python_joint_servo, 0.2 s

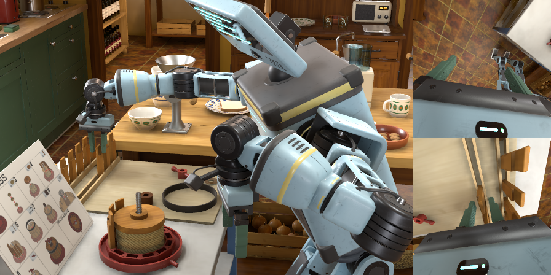R joints 100 56 -78 53 -96 86 -72, 565 -560 120, 1 0 -100, 93 -37 0, 30. L joints 134 90 -85 130 -72 110 -137, 306 411 310, 0 0 -100, 0 -100 0, 110. Torso joints 438. Base. Camera 546 1473 944, -16 -92 -37, -98 17 0
right.servo_j([1.741, 0.978, -1.357, 0.924, -1.682, 1.502, -1.257])
right.gripper.move(0.030)
left.servo_j([2.344, 1.579, -1.479, 2.275, -1.258, 1.921, -2.390])
left.gripper.move(0.110)
torso.move(0.438)
base.move(0.000, 0.000, 0.000)

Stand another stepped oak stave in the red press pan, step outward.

right.servo_j([1.740, 0.979, -1.357, 0.928, -1.682, 1.502, -1.253])
right.gripper.move(0.000)
